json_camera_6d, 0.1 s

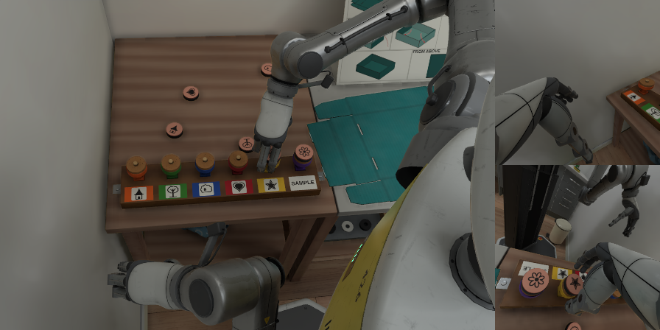R 56 -29 1008, -7 51 86, -32 80 -50, 67, tips 12 9 134, 26 92 136, 7 92 135, -11 43 71. L -163 191 796, -10 18 98, 99 1 10, 104, tips 9 10 133, 25 -112 135, 6 -113 135, -11 -113 131. Base. Camera 1718, 7 -51 -86
{"right": {"position": [0.056, -0.029, 1.008], "rotation": [0.944, 0.310, -0.110, -0.322, 0.804, -0.500], "gripper": 0.067, "thumb": [0.012, 0.009, 0.134], "index": [0.026, 0.092, 0.136], "middle": [0.007, 0.092, 0.135], "ring": [-0.011, 0.043, 0.071]}, "left": {"position": [-0.163, 0.191, 0.796], "rotation": [-0.007, -0.984, 0.179, 0.995, 0.012, 0.100], "gripper": 0.104, "thumb": [0.009, 0.010, 0.133], "index": [0.025, -0.112, 0.135], "middle": [0.006, -0.113, 0.135], "ring": [-0.011, -0.113, 0.131]}, "base": [0.000, 0.000, 0.000]}

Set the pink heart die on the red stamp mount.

{"right": {"position": [0.057, -0.032, 1.004], "rotation": [0.944, 0.310, -0.110, -0.322, 0.804, -0.499], "gripper": 0.067, "thumb": [0.012, 0.009, 0.134], "index": [0.026, 0.093, 0.136], "middle": [0.007, 0.092, 0.135], "ring": [-0.011, 0.043, 0.071]}, "left": {"position": [-0.164, 0.191, 0.796], "rotation": [-0.006, -0.984, 0.179, 0.995, 0.012, 0.100], "gripper": 0.104, "thumb": [0.009, 0.010, 0.133], "index": [0.025, -0.112, 0.135], "middle": [0.006, -0.113, 0.135], "ring": [-0.011, -0.113, 0.131]}, "base": [0.000, 0.000, 0.000]}
